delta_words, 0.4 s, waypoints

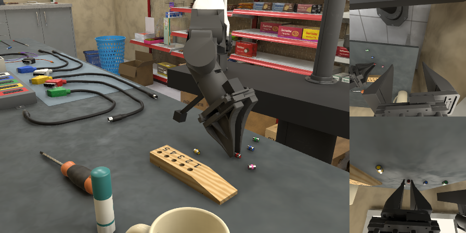R 115 304 561, 46 71 -53, 76 0 65, 16. L 343 146 483, -8 100 -2, 75 4 -66, 75. Camera 317, 0 38 92, 100 0 0

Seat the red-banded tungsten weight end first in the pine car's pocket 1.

R right 0 tipaway 0 close 9
